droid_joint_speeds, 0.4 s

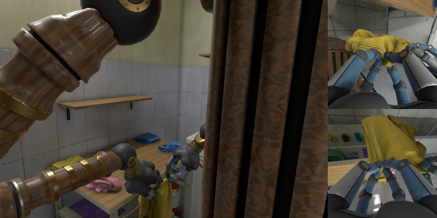R joints 97 57 -146 135 16 -52 -2, 403 -153 122, 42 37 -83, 29 81 51, 2, tips 0 -9 179, 15 1 180, 0 12 179, -15 0 179. L joints 80 48 -145 132 -165 51 54, 368 -15 127, 30 -57 -76, 82 -26 51, 2, tips 0 13 177, 14 1 178, -1 -9 178, -15 1 179. Torso joints 528. Base. Camera -231 390 592, 78 -60 -17, -61 -79 3

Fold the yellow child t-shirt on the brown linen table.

[0.00, 0.00, 0.00, 0.00, 0.00, 0.00, 0.00, 1.00, 0.000, 0.000, 0.000, 0.000, 0.000, 0.000, 0.000, 0.000, 0.000, 0.000, 0.000, 0.000, 0.00, 0.00, 0.00, 0.00, 0.00, 0.00, 0.00, 1.00, 0.000, 0.000, 0.000, 0.000, 0.000, 0.000, 0.000, 0.000, 0.000, 0.000, 0.000, 0.000, 0.000, 0.120, -0.292, 0.206]
